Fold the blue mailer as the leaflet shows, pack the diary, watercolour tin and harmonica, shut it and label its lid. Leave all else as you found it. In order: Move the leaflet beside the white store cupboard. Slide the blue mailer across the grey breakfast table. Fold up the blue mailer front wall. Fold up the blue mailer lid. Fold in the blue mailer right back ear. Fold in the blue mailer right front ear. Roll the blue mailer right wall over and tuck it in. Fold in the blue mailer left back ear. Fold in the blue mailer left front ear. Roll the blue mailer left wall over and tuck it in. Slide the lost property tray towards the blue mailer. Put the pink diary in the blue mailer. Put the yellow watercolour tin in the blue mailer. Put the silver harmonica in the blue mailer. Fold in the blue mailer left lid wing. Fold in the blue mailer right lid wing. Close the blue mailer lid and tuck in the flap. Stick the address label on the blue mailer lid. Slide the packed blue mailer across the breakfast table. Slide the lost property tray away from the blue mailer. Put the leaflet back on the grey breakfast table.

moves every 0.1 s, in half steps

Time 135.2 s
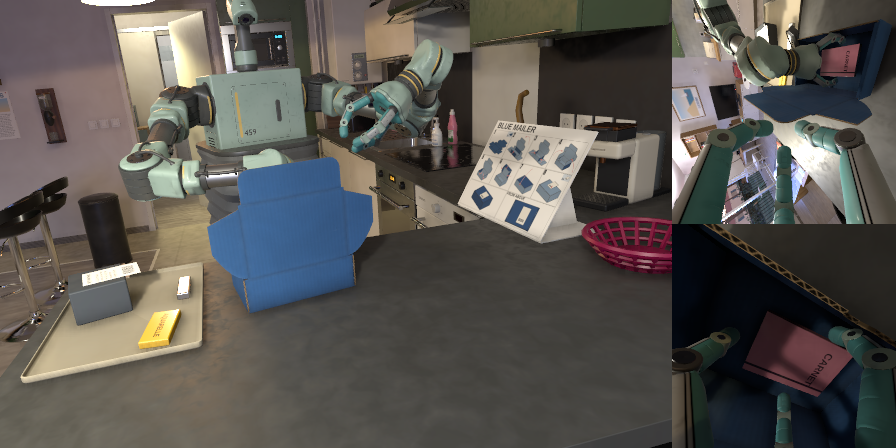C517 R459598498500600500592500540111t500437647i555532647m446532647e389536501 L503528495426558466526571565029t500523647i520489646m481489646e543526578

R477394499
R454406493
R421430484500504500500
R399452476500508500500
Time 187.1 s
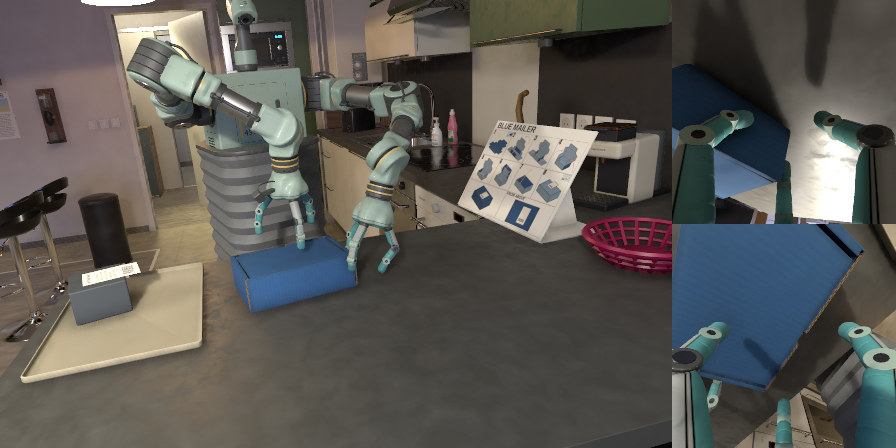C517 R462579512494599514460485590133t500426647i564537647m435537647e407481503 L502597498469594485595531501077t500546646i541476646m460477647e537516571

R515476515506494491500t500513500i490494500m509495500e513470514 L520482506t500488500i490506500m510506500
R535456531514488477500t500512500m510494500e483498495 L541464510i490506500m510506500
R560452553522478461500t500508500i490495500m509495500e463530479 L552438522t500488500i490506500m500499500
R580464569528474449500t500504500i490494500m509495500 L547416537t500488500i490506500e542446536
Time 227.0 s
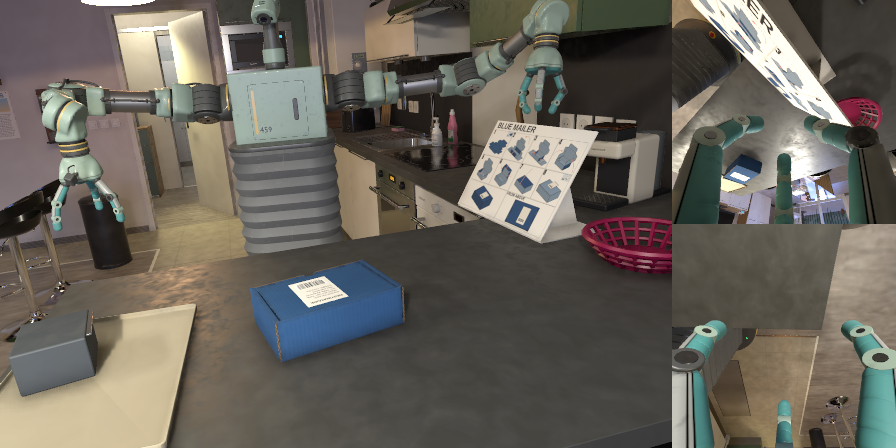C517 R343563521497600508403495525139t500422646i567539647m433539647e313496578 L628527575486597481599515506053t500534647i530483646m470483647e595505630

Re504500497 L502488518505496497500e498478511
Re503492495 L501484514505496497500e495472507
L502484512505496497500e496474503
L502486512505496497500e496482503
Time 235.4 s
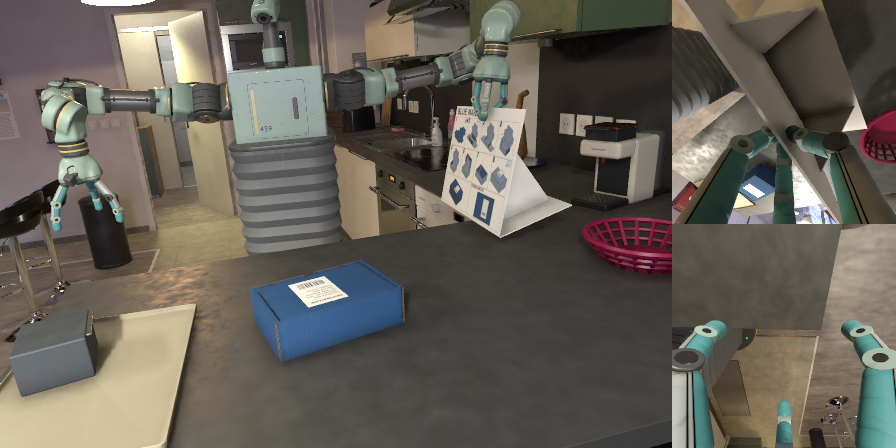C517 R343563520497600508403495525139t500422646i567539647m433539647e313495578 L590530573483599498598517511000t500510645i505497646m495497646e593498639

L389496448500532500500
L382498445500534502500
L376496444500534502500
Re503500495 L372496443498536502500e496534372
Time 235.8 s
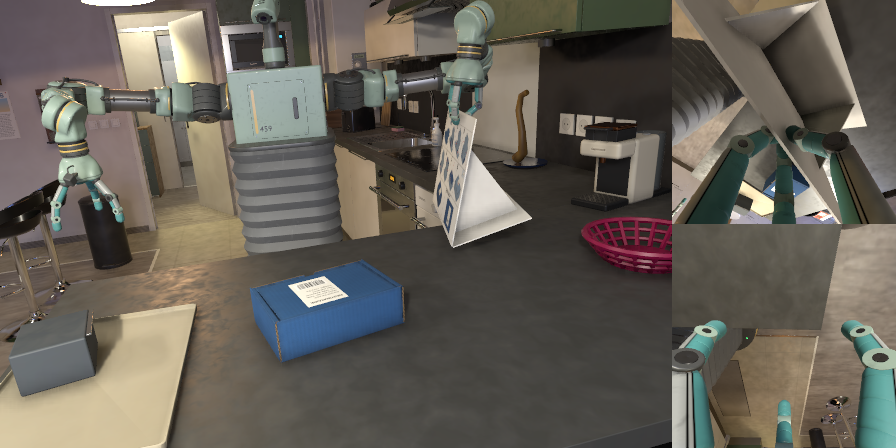C517 R343563521497600508403495525139t500422646i567539647m433539647e313495578 L569530563483599502598517490000t500510645i505497646m495497646e595504622

Re502500498 L366496444498538502500e487518370
Re502498498 L362496447498538500500e477498370
L359496450500538500500e466488364
L356494454500540500500e456490360
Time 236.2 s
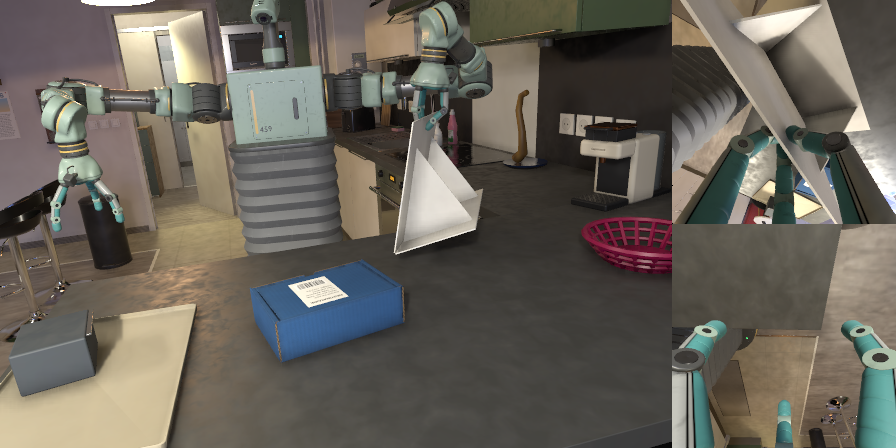C517 R343563520497600508403495525139t500422646i567539647m433539647e313495578 L545530553484599506593517468000t500510645i505497646m495497646e591505599

L352496457500540502500e441488355
L351496464500540502500
L352496467500540502500
L352498474498540500500
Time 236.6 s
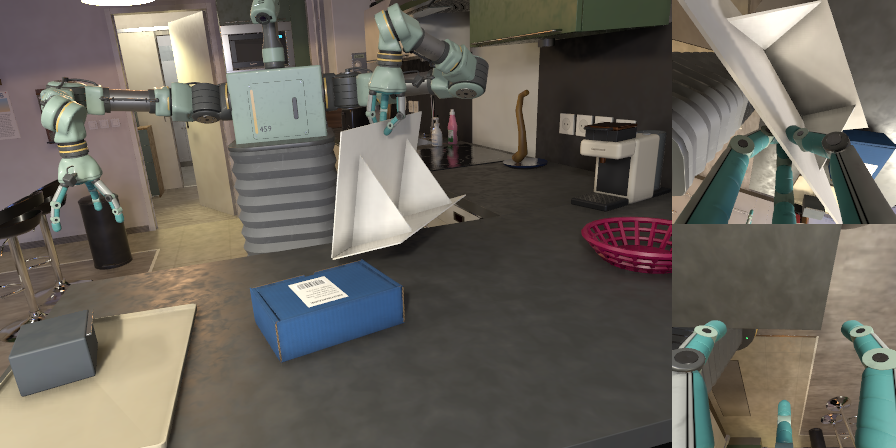C517 R343563520497600508403495525139t500422646i567539647m433539647e313495579 L519530546486598510582518445000t500510645i505497646m495497646e579504573

L352498478498540500500
L354498484498540502500
L356498487500538502500
L359500491500538502500
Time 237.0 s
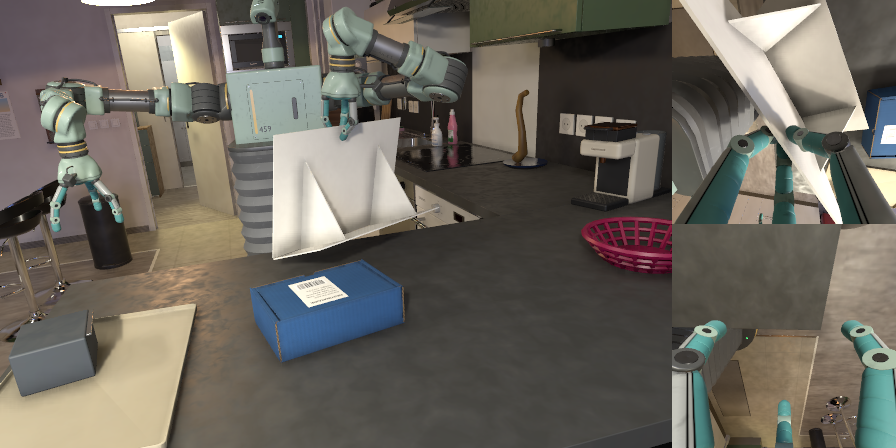C517 R342563520497600508403495525139t500422646i567539647m433539647e313495579 L492530542489598513566517427000t500510645i505497646m495497646e559503551

L364500494500536500500e369498419
L369500497498534500500
L375500499498532502500
L384502502498532502500
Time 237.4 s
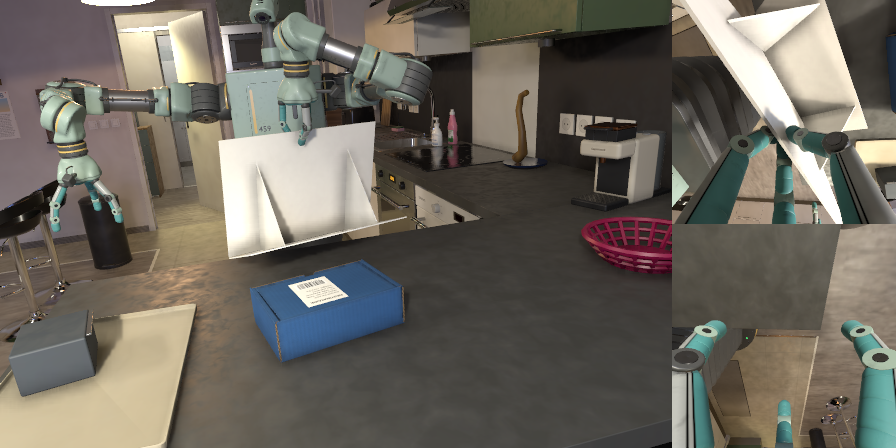C517 R342563520497600508403495525139t500422646i567539647m433539647e313495579 L467531541492598515548517414000t500510645i505497646m495497646e535502538

L390502502500530502500
L398502503500528500500
L407502503500524500500
L419502503498522500500
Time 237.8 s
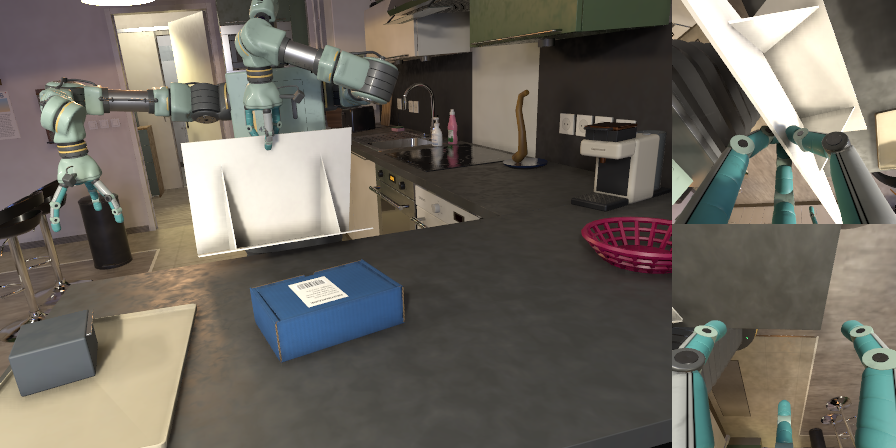C517 R342563520497600508403495525139t500422646i567539647m433539647e313495579 L448532541495598517532518407000t500510645i505497646m495497646e516500534

L431504502498518502500
L454510504498512502500
L476518503
L495520503500502500500
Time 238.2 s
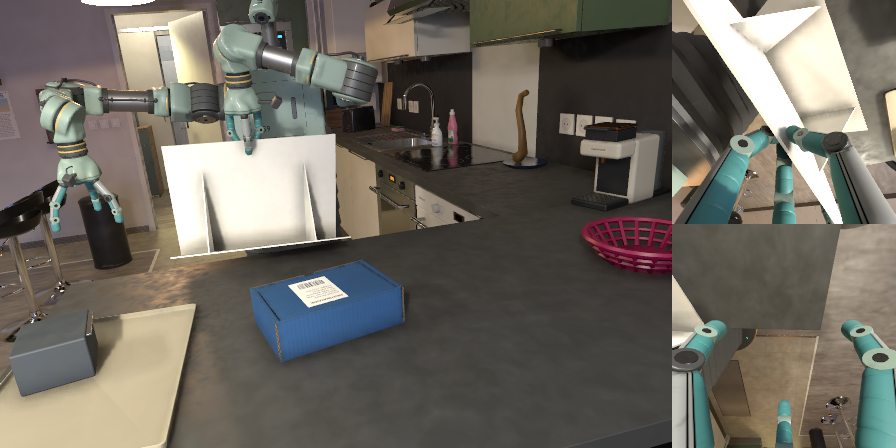C517 R342563520498600508403496525139t500422646i567539647m433539647e313495579 L438534541496598517524518404000t500510645i505497646m495497646e507500533

L504518499
L510514481e502512500
L514512460
L518512439
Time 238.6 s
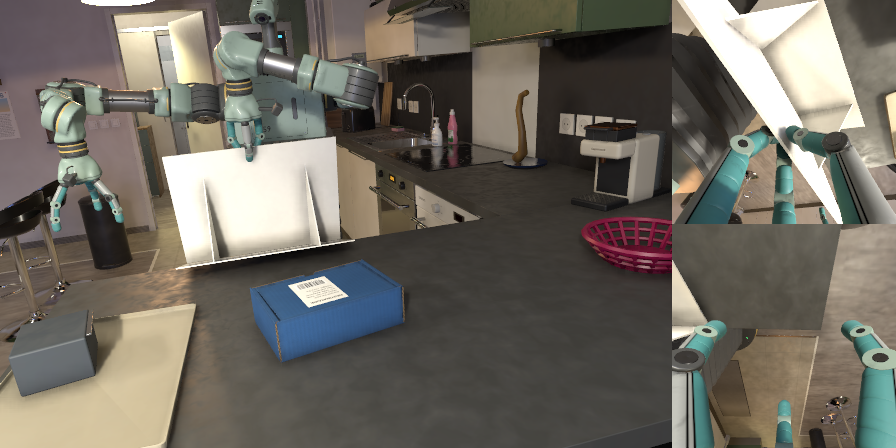C517 R343563521497600508403495525139t500422646i567539647m433539647e313495579 L439538538496598518524518404000t500510645i505497646m495497646e507502533

R500496502 L520512428
L521516426
L522520430498500500500
L521524436
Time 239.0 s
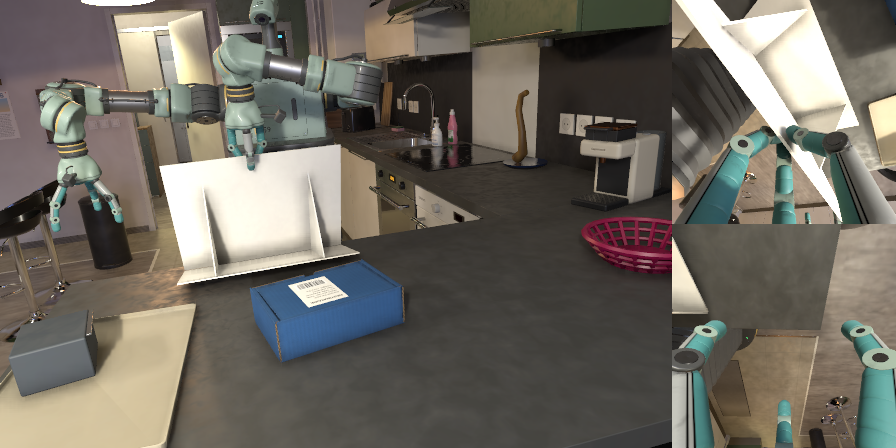C517 R342563520497600508403496525139t500422646i567539647m433539647e313495579 L442541524496598518524518405000t500511646i504497646m495497646e510501533

L519526443
L515524456
L511520467
L508514480
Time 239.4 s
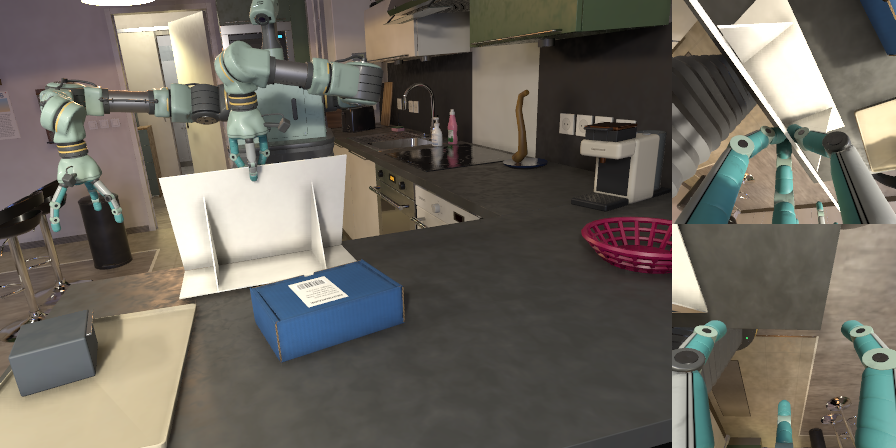C517 R342563520498600508403496525139t500422646i567539647m433539647e313495579 L445545515496598518524518405000t500512646i504497646m495497646e510501533

L504508489
L502502498
hold
hold
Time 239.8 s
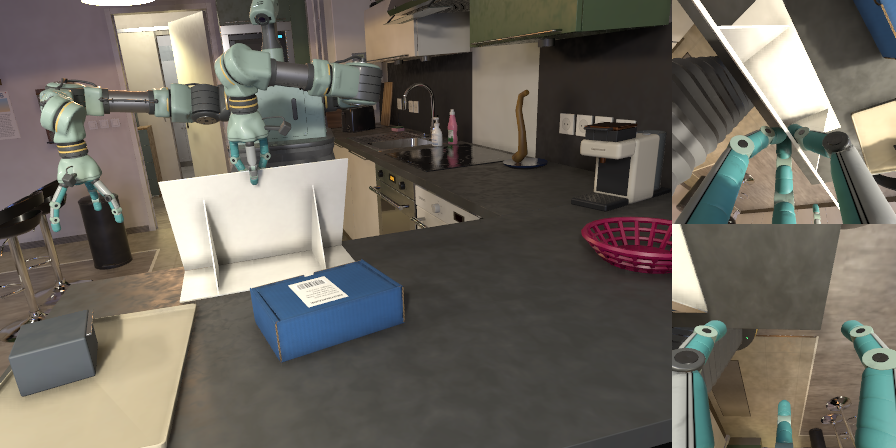C517 R342563520497600508403496525139t500422646i567539647m433539647e313495579 L445546512496598518524518405000t500512647i504497646m495497646e510501533

hold
hold
R505496503
R507496503
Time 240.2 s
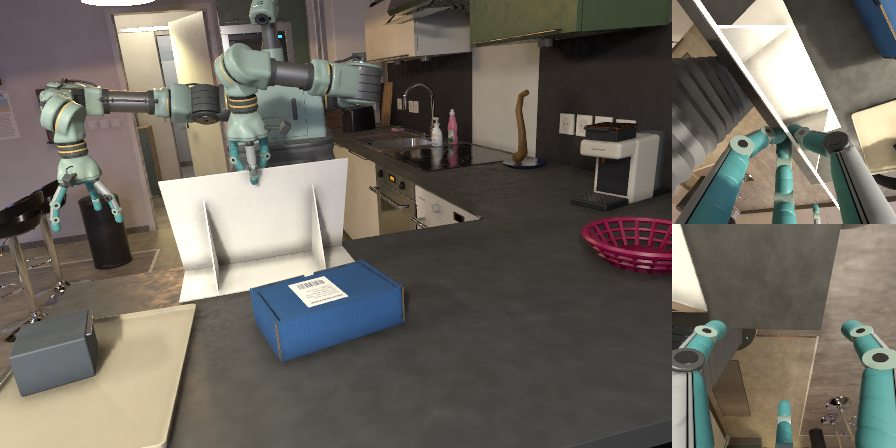C517 R343563520498600508403496525139t500422646i567539647m433539647e313495579 L445546512496598517524518404000t500512647i504497646m495497646e510501533

hold
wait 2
L503496504
hold
hold
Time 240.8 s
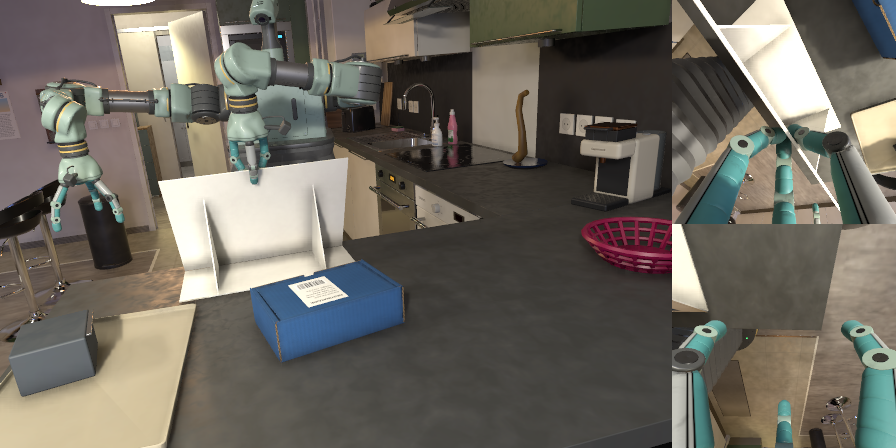C517 R343563520498600508403496525139t500422646i567539647m433539647e313495579 L445545512496598517524518404000t500512647i504497646m495497646e510501533

hold
L503496504
hold
Li474516477m525515478
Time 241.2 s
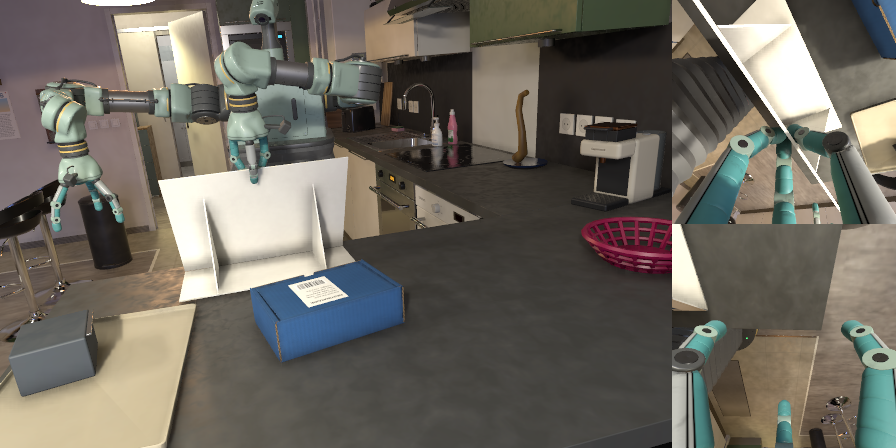C517 R343563520498600508403496525139t500422646i567539647m433539647e313495579 L445545512496598517524518404000t500512647i504497646m495497646e510500533

Li475516477
Li476516477m524515478
L503500504500500500500t500482489i482513482m518512483
Lt500500496i502501495m498501495
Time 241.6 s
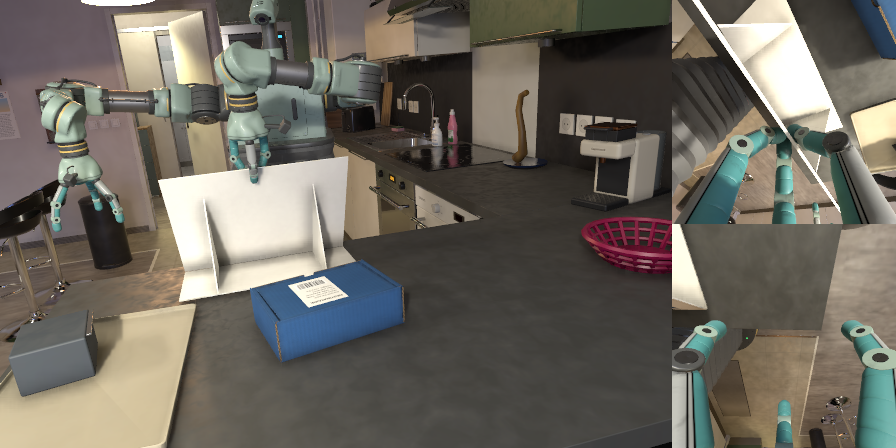C517 R343563520498600508403496525139t500422646i567539647m433539647e313495578 L445545512496598518524518405000t500512647i505497645m495497645e510500533

Lt500519500i525488501m476488501
Lt500522501i532484503m469484503
Lt500525501i526486503m474486504
Lt500515500m487492501
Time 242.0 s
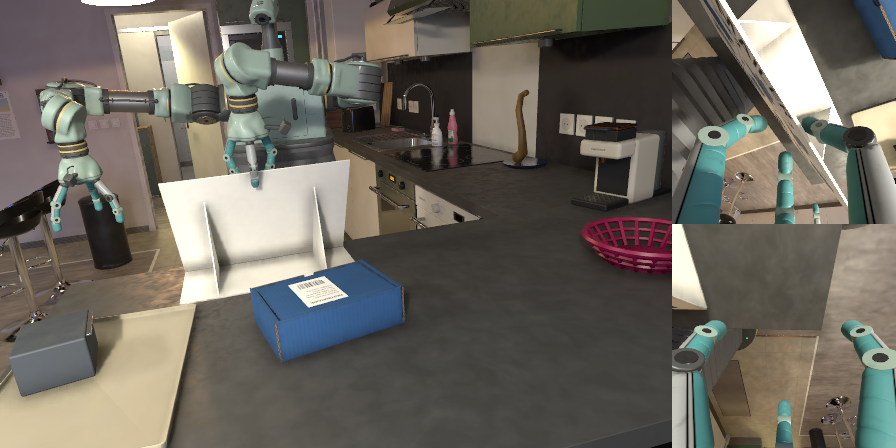C517 R343563520498600508403496525139t500422646i567539647m433539647e313495579 L445545512496598518524518405054t500535647i531484647m469484647e510501533

Lt500504500i503497500m496497500
Lt500498500m500499500
hold
Lt500498500i499500500m501500500
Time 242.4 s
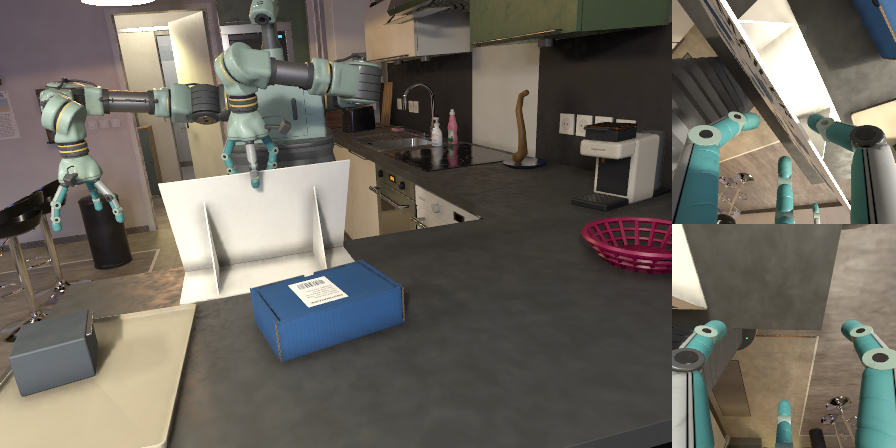C517 R343563520498600508403496525139t500422646i567539647m433539647e313495579 L445545512496598518524518404062t500538646i534481647m465481647e510500533

L501500504m501500500
L501500504498500500500m501500500
L503496504496500501500i499500500m501500500
L504488499496500499500m502500500
L507478494494500499500i499500500
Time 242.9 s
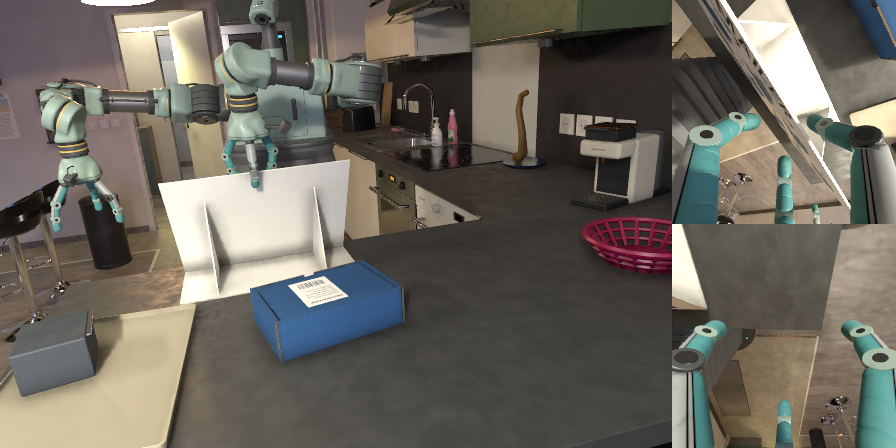C517 R343563520498600508403496525139t500422646i567539647m433539647e313495578 L445545512496599516524516404060t500538647i534481647m467481647e510500533

L506472491491500498500m501500500
L507458494485500497500
L503440504474500493500
L505428515474500493500
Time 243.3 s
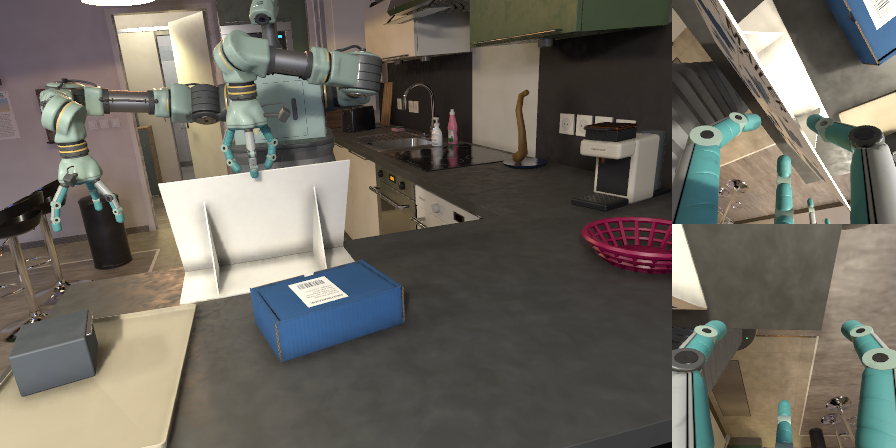C517 R343563520498600508403495525139t500422646i567539647m433539647e313495578 L446539510498600507524508403060t500538647i533481647m467481647e511494534

L510426527
L524436536
L534448544
R502496502 L545458548
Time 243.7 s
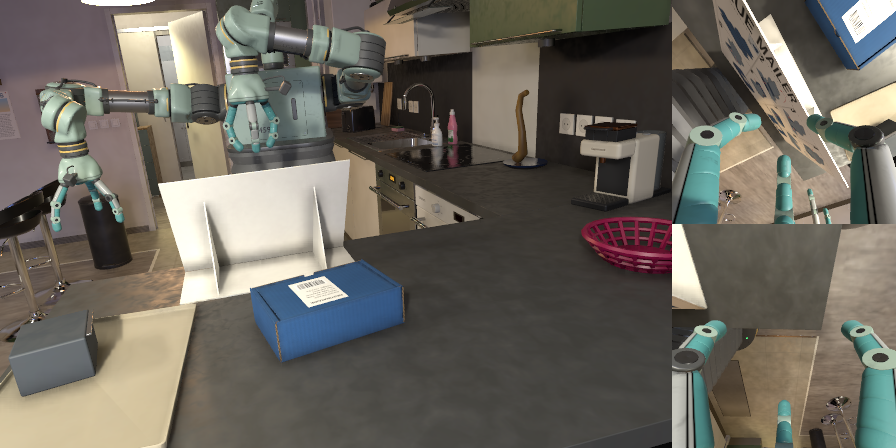C517 R343563521498600508403496525139t500422646i567539647m433539647e313495578 L449527515500600500524500403060t500538647i533481647m467481647e514486536

L547462551
L550462553
L548462555
L538470545
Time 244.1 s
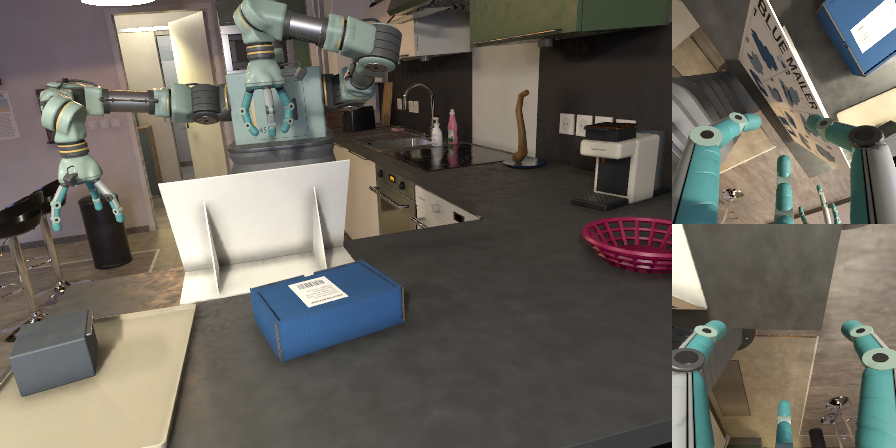C517 R343563520498600508403495525139t500422646i567539647m433539647e313495578 L457520524500600500524500403060t500538647i533481647m467481647e523482538

L522484526
L508494511
hold
L502498502
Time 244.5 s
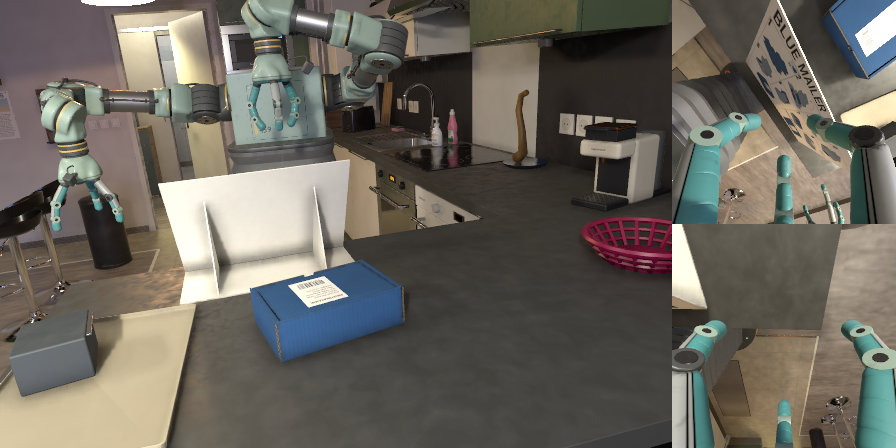C517 R343563520498600508403496525139t500422646i567539647m433539647e313495579 L460519527500600500524500403060t500538647i533481647m467481647e526481539

hold
hold
hold
R503496505 L507498505
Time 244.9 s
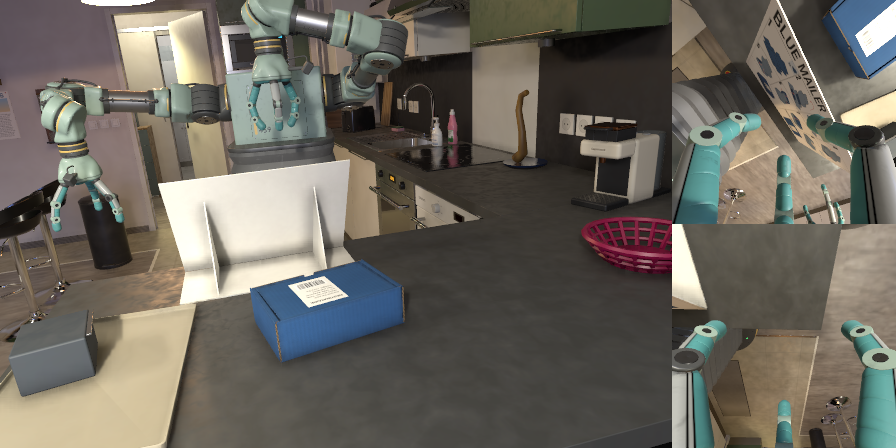C517 R343563520497600508403495525139t500422646i567539647m433539647e313495579 L460519527500600500524500403060t500538647i533481647m467481647e526481539

hold
R503496504
hold
hold
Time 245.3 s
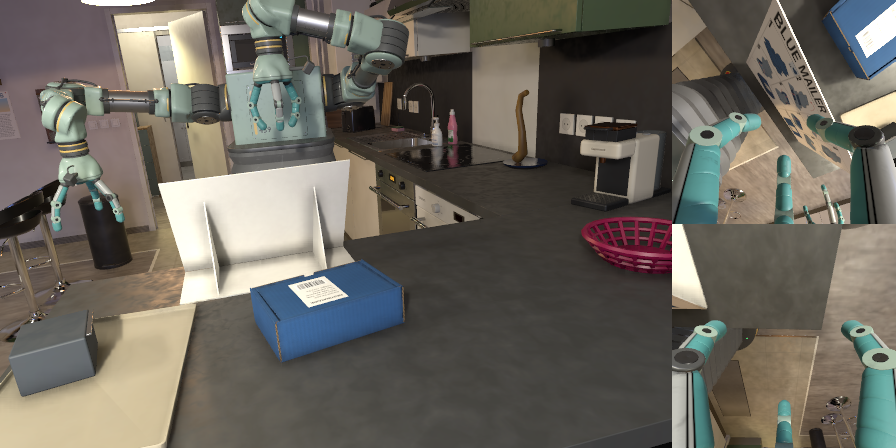C517 R343563521498600508403496525139t500422646i567539647m433539647e313495579 L460519527500600500524500403060t500538647i533481647m467481647e526481540

hold
hold
hold
hold
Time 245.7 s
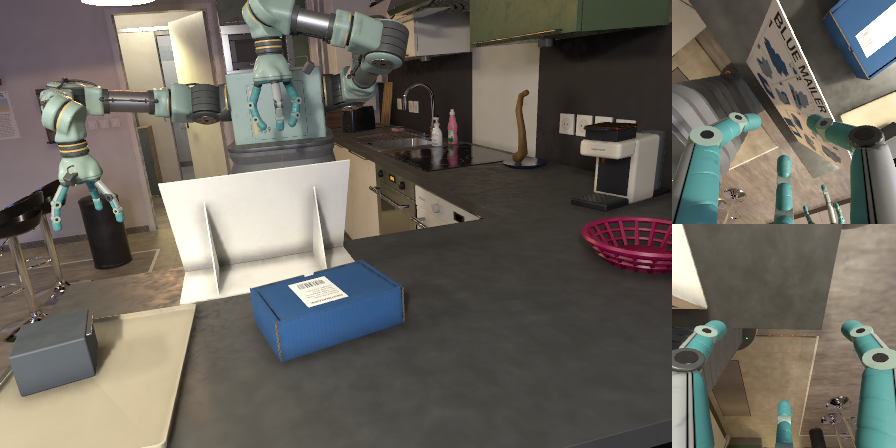C517 R343563521498600508403496525139t500422646i567539647m433539647e313495579 L460519527500600500524500403060t500538647i533481647m467481647e526481540

done
